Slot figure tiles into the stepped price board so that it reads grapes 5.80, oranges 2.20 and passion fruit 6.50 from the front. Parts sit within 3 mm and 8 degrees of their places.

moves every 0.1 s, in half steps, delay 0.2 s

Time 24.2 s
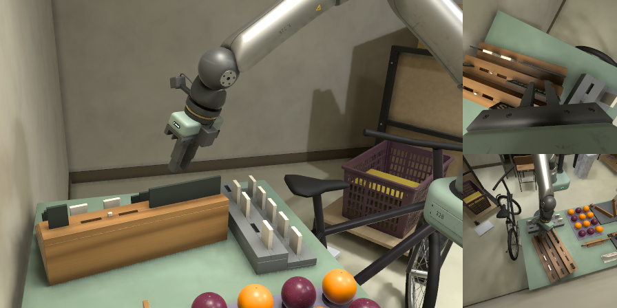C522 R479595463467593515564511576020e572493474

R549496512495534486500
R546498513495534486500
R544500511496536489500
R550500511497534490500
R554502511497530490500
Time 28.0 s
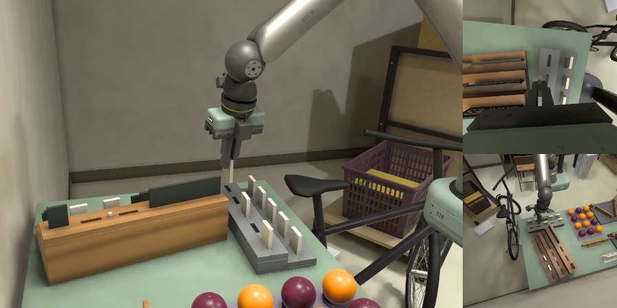C522 R503594469489598517586500552007e582485473

R459486494500464500500
R456488492500464500500
R456490492500464500500
R453494492500464500500
R450496489499466502500
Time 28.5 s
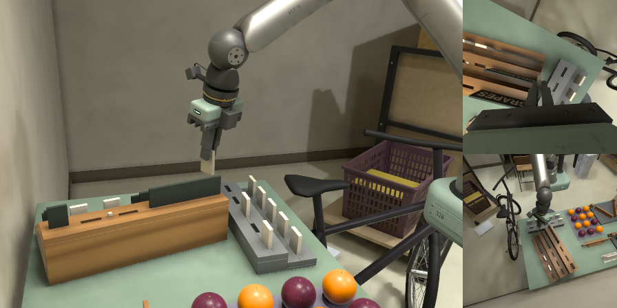C522 R491590467484598513563500578007e579489478

R451498488499466502500
R451500488500464500500
R450502487500464500500
R450504487500464500500
R451504485500464503500
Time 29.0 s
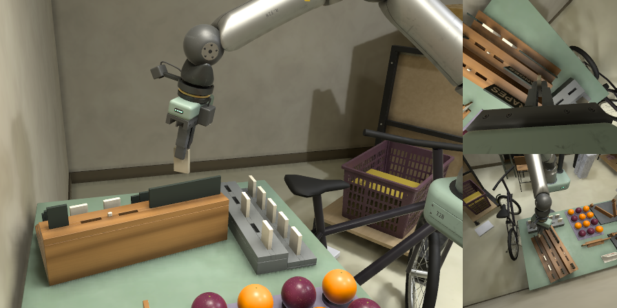C522 R478589464481598506532500595007e571497481

R452506483500464503500
R455508483500464500500
R457508484500466500500
R459510481500466500500
R460510480500464500500
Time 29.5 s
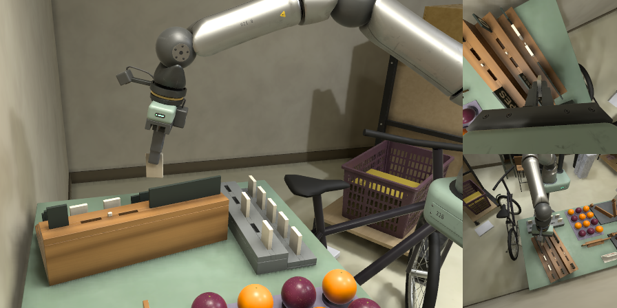C522 R464591459480598499498500600007e562510482

R463510479499464502500
R466510479499466502500
R469512474502466501500
R472516468502468501500
R478514470500478500500
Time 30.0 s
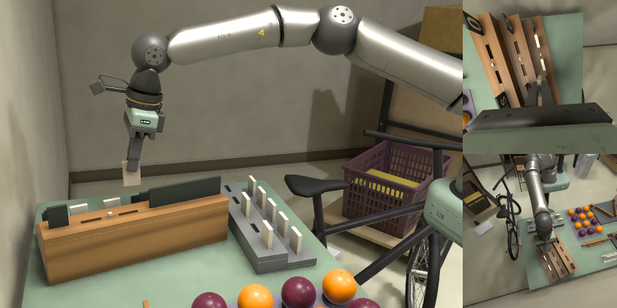C522 R454593454481598492464500593007e554523478

R485510473500490500500
R492504484500496500500
hold
R502500501
hold
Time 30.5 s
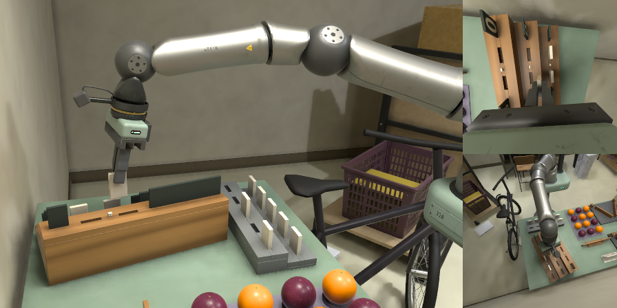C522 R450596447483598490451500587007e549532470

hold
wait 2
R503502487
R505508476
R506514472
R505518476
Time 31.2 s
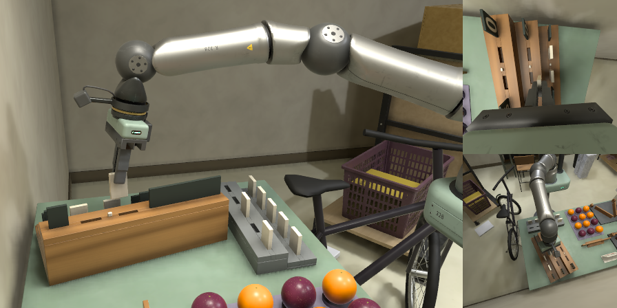C522 R450596446483598490451500587007e549532471

R505522484
R505522491
R502520497
R500518500
R500518500
